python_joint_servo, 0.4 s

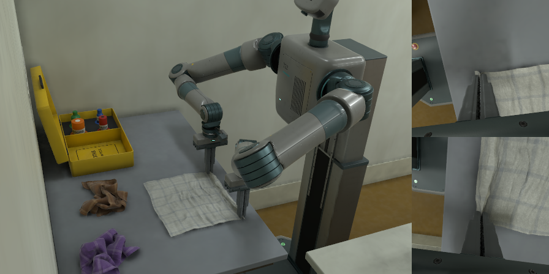R joints 56 44 -92 137 -124 91 4, 354 -176 22, -1 0 -100, 100 0 -1, 2. L joints 85 25 -126 135 -122 67 28, 348 112 22, -1 0 -100, 100 -1 -1, 2. Torso joints 763. Base. Camera 973 1223 1045, -34 -80 -49, -93 37 4
right.servo_j([0.984, 0.765, -1.597, 2.397, -2.171, 1.592, 0.066])
right.gripper.move(0.002)
left.servo_j([1.486, 0.430, -2.203, 2.361, -2.131, 1.178, 0.493])
left.gripper.move(0.002)
torso.move(0.763)
base.move(0.000, 0.000, 0.000)

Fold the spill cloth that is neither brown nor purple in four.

right.servo_j([1.098, 0.764, -1.508, 2.356, -1.934, 1.619, 0.007])
right.gripper.move(0.003)
left.servo_j([1.632, 0.455, -2.158, 2.320, -1.867, 1.110, 0.327])
left.gripper.move(0.003)
torso.move(0.760)
